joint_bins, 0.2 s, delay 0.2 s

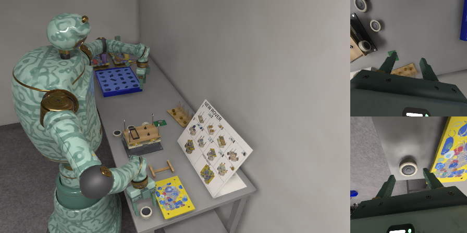R joints 81 64 -121 120 67 -83 162, 350 -363 44, 15 -28 -95, 90 44 1, 74. L joints 44 75 -39 122 121 -119 66, 371 371 226, 1 -1 -100, 26 97 -1, 62. Torso joints 366. Base. Camera 326 -1008 1008, 15 79 -59, 99 -14 6

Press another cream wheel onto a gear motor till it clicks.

117 127 137 123 125 128 126 172 128 128 128 128 128 128 128 145 128 128 128 128
